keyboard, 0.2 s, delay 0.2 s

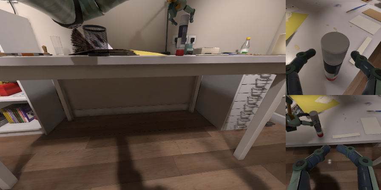R 249 -208 247, -9 50 86, 99 0 11, 7, tips 0 -9 97, 0 9 97. L 148 -110 429, 60 42 68, 75 0 -67, 46, tips 0 28 97, 0 -28 97. Head 39 23. Camera 756, 0 39 92, 100 0 0

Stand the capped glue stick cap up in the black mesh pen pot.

L> a1 r1 s1 j1 x1
